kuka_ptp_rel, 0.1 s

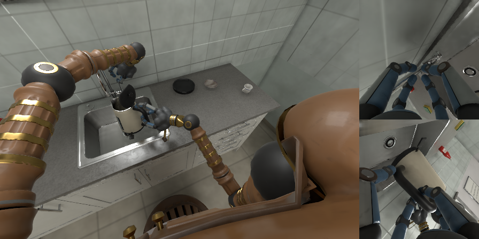R joints -48 -13 41 131 48 -56 -33, 616 -39 140, 68 69 -27, 19 19 96, 145, tips 0 -90 177, 7 -1 177, 0 75 178, -7 -1 177. L joints -4 94 -115 50 -116 83 -40, 957 29 199, 50 50 -71, 0 -82 -58, 24, tips 0 21 179, 22 0 179, 0 -22 179, -22 0 179. Torso joints 415. Camera 105 -32 741, 55 -24 -80, -40 -92 0

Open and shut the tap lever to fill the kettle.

R: PTP_REL {A1 0.19, A2 3.76, A3 2.66, A4 -3.75, A5 3.91, A6 -5.05, A7 -5.59}
R: GRIP(130.2)
R: SET_index({index_x 1.0, index_y 0.0, index_z 1.0})
L: PTP_REL {A1 0.02, A2 -0.01, A3 -0.01, A4 0.06, A5 -0.02, A6 -0.01, A7 0.05}
